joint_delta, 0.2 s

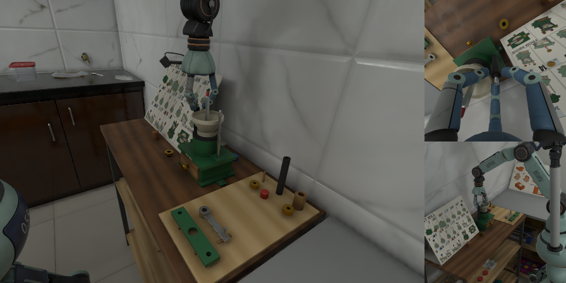R joints -5 26 92 1 54 -26, 513 55 200, 0 3 -100, 86 51 1, 26, tips 0 -21 147, 18 10 146, -18 11 146. Torso joints 271. Base. Camera 196 -485 394, 51 73 -45, 83 -55 4

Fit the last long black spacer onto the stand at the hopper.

R500493496500510500500t500500500i500500500m500500500
